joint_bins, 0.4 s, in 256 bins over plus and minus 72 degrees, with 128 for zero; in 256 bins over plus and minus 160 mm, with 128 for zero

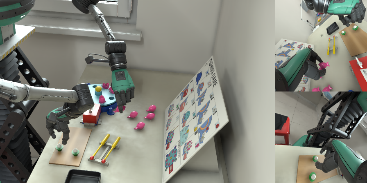R joints 47 53 -87 100 -85 74 67, 252 -181 835, 1 1 -100, -89 46 0, 20, tips 15 23 124, 16 71 125, 6 43 74, -10 40 66, -21 39 60. L joints 46 35 -80 93 60 -33 -18, 425 -7 869, 13 -7 -99, -31 94 -11, 11, tips 15 -28 124, 15 -64 124, 7 -44 64, -10 -42 57, -22 -41 52. Torso joints 397. Base. Camera 597 -1025 1549, -9 86 -51, 99 14 5

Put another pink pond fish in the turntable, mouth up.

128 128 128 128 128 128 128 52 128 128 128 128 128 128 128 128 128 128 128 128 128 128 128 127 162 113 162 133 144 81 0 128 128 128 128 128 128 128 128 128 128 128 128 128 128 128 129 128 128 128
